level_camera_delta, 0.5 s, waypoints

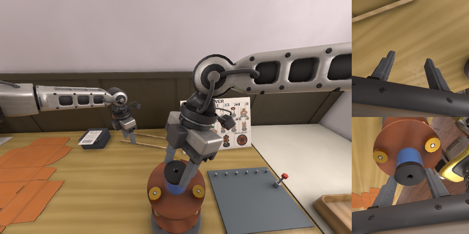R 1 247 161, -29 94 -18, 54 0 -84, 56. L -219 384 409, 0 100 0, 74 0 -67, 58. Base. Camera 545, 0 54 84, 100 0 0

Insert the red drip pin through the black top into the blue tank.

R500495500499501501515 L500500500500500501500 B500500500
